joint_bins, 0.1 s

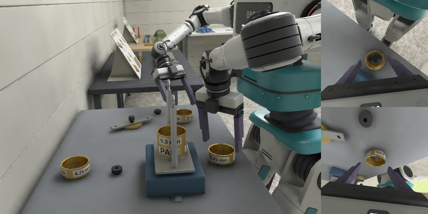R joints 80 86 -107 114 -58 65 -99, 279 -271 70, -21 61 -77, -94 -34 -1, 102. L joints 90 32 -110 129 85 -68 131, 260 74 62, -14 -10 -99, -57 82 0, 102. Torso joints 362. Base. Camera 612 837 473, -20 -92 -34, -97 23 -4

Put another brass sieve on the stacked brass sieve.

128 128 128 128 128 128 128 203 125 127 126 126 124 130 128 203 128 128 128 128
